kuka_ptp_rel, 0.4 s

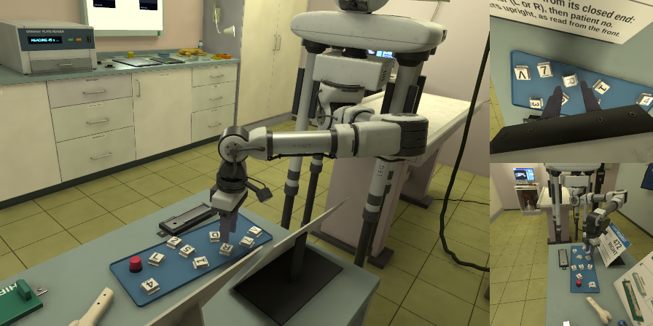R joints -44 101 94 106 81 83 18, 724 -75 63, 0 0 -100, 98 20 0, 35. Torso joints 640. Camera 1306 279 552, -80 -44 -41, -52 85 8

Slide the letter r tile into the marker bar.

PTP_REL {A1 0.25, A2 -2.17, A3 3.09, A4 0.81, A5 3.06, A6 -2.48, A7 -1.55}
